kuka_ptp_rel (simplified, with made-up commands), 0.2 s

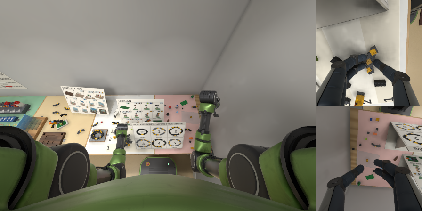R joints 8 2 121 -38 -103 -126, 450 -341 336, 0 0 -100, -21 98 0, 23, tips 0 -21 146, 12 19 147, -12 19 147. L joints 11 -8 76 -17 -103 -26, 302 295 18, 1 -1 -100, -96 28 -1, 16, tips 0 18 146, 12 -15 147, -12 -15 147. Torso joints 839. Base. Head 0 59. Camera 99 0 1029, 51 0 -86, 0 -100 0

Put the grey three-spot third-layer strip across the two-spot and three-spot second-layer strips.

R: GRIP(22.8)
L: GRIP(0.0)
L: SET_thumb({thumb_x 0.0, thumb_y 3.6, thumb_z 0.1})
L: SET_index({index_x 0.0, index_y -4.1, index_z -0.1})
L: SET_middle({middle_x 0.0, middle_y 2.4, middle_z 0.0})
